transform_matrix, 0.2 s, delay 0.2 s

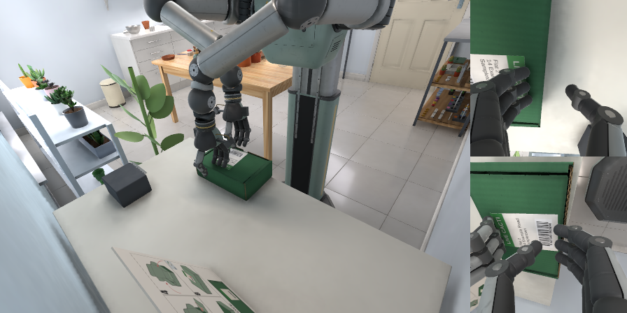R 404 -35 905, 22 19 -96, -97 -10 -24, 17, tips 0 -18 144, 23 16 146, 0 16 146, -23 16 146. L 544 -24 890, 3 0 -100, 100 5 3, 50, tips 0 34 145, 23 -34 146, 0 -35 146, -23 -31 146. Base. Camera 949 490 1386, -58 -57 -58, -66 75 -9
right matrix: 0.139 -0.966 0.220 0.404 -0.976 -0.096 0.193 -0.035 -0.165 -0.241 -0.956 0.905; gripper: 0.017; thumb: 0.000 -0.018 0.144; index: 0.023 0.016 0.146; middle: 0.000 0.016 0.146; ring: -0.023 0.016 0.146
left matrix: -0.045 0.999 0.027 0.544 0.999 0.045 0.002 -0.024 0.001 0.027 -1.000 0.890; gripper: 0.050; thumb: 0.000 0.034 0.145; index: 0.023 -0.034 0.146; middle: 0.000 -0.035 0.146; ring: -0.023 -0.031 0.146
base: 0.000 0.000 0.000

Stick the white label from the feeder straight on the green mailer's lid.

right matrix: 0.060 -0.961 0.270 0.426 -0.953 0.025 0.302 -0.088 -0.297 -0.275 -0.914 0.921; middle: 0.000 0.017 0.146
left matrix: -0.044 0.997 0.066 0.549 0.999 0.044 0.001 -0.022 -0.002 0.066 -0.998 0.877; gripper: 0.035; thumb: 0.000 0.033 0.145; index: 0.023 -0.024 0.146; middle: 0.000 -0.023 0.146; ring: -0.023 -0.033 0.147
